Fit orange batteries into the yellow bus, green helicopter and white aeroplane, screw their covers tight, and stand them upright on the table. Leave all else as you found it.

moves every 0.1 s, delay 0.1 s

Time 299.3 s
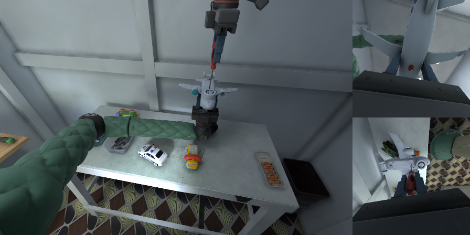C540 R533537366499600503476503403022e645490305 L533569372500400500401500516051e409605361 E509539

R498498497500558502500e493481492
R498498498500557502500
R498498498499557502500e490479492
R498499499499559502500
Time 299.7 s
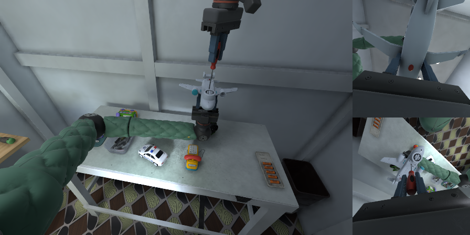C540 R533538365499600503411500455022e642481300 L533569372500400500401500516051e409605361 E509539

R498497499500559501500e487477490
R498498499500559501500e485476489
R498498499500558502500e484476489
R498498499500558502500
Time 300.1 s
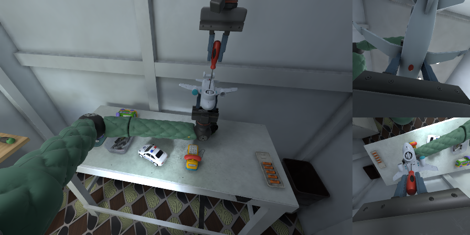C540 R532537365499600503408498540022e637468293 L533569372500400500401500516051e409605361 E509539

R499498499500558502500e481476490
R499499499499555502500
R499498499500538501500e484485495
R499498499500518500500
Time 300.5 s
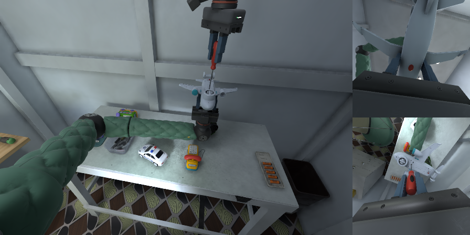C540 R532537366499600503461497592022e630458286 L533569372500400500401500516051e409605361 E509539

R500498499500507500500
R500499499
hold
hold
